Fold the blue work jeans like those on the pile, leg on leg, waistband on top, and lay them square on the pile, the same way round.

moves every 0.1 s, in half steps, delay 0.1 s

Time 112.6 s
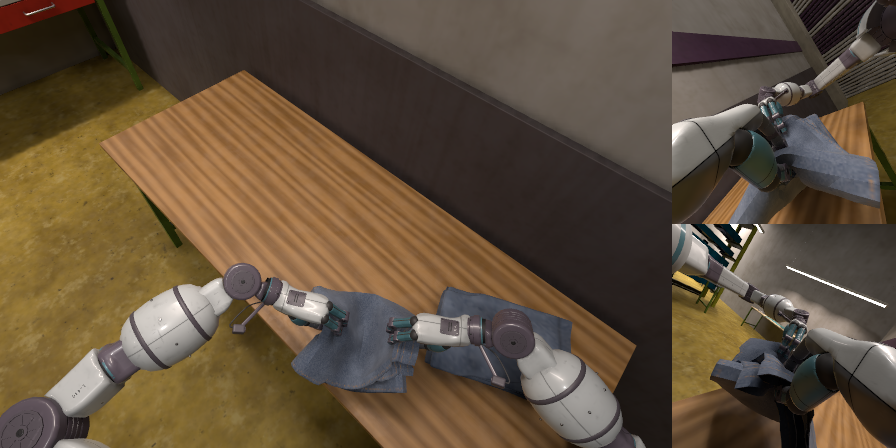C556 R545723320450586510415450517010t525547651i528577655m505577654e664723232 L503724328549587490415550516009t519456652i530427654m506426654e370697270

R565496502500502500500e520500469 L566496508500502500500
R569498503e520502469 L569496507
R569496503500502500500e518500471 L569496507500502500500
R569496503e518500469 L569496507
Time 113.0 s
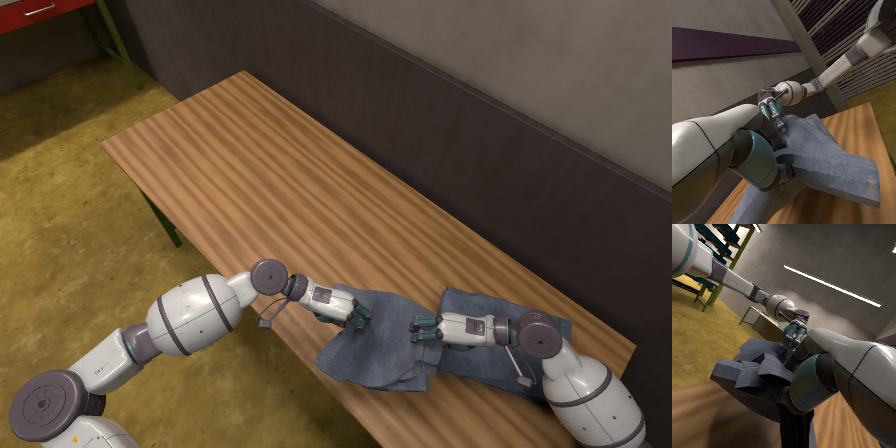C556 R560723321450586511416449518010t525547651i528577655m505577654e669724226 L518724329549587489415550517009t519456652i530427654m506426654e378691281

R569496503500502498500 L569496507502502498500
R569498503500504498500 L569496507502502498500
R569496501 L569496507502502500500
R571496501500502500500e515496474 L569496507500502500500e550498546
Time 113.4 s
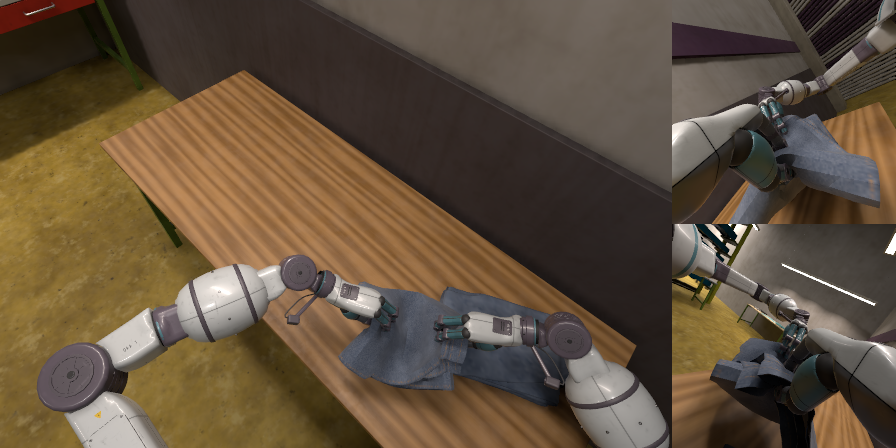C556 R573723322451586512416450520010t524547651i528577655m505577654e671724221 L531724331549587488416550519009t519456652i530427654m506426654e386687289

R569496503500502500500e515492476 L569496507500502498500e550508546
R569496503 L568496507500502498500e550512544
R567496503500502498500 L569494507502502500500e554516545
R569496503500504500500 L569496507502502500500e554518543
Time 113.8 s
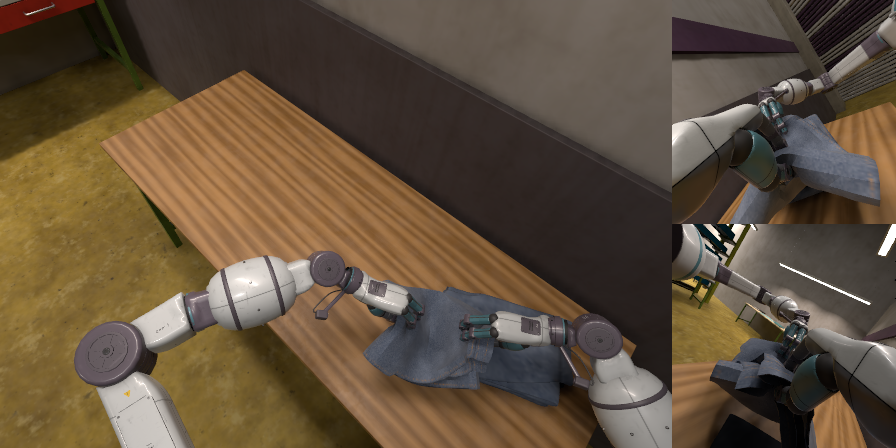C556 R590722323451586513416450521010t524547651i528577655m505577654e675723214 L549723333548587487416550521009t519456652i530427654m506426654e401688302

R571494503500504500500 L569496507500502498500
R569498501 L569496507500502498500
R569496503500502498500 L569494507
R569496503e506490487 L569496505502502500500e561508534
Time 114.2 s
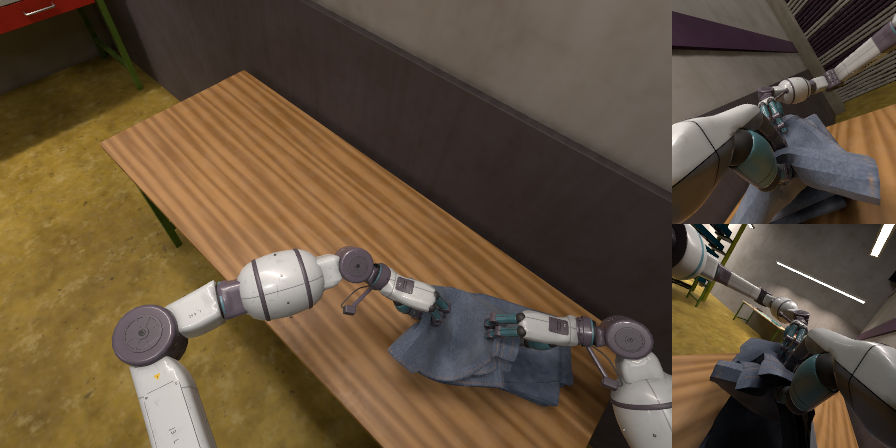C556 R605722324451586514417449523010t524547651i528577655m505577654e676723211 L564723335548587486416550523009t520456652i530427654m506426654e414688310

R569496501500502500500e507488489 L569496505e563516532
R569496501500504500500 L569496507500502498500
R569496503 L569494507500502498500
R567496503500502498500 L568494507
